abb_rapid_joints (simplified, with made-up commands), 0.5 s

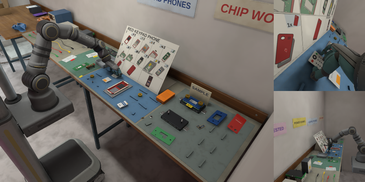R joints -11 25 -13 104 -42 51 115, 502 -101 5, 11 1 -99, 6 -100 0, 30, tips 12 10 91, 13 69 92, 5 37 62. Torso joints 474. Base. Camera -122 -919 704, 55 55 -63, 71 -70 1
MoveAbsJ [-10.8,24.8,-12.5,104.1,-41.5,51.1,114.9], v10, fine, tool0;
g_MoveTo 30.5;
Set_thumb [12.4,9.8,91.2];
Set_index [12.7,69.1,91.7];
Set_middle [5.0,36.7,62.4];
Set_torso [474.3];
Set_base [0.0,0.0,0.0];

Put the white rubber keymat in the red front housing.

g_MoveTo 21.1;
Set_thumb [12.7,14.9,90.6];
Set_index [13.7,61.5,91.3];
Set_middle [5.0,36.7,61.7];
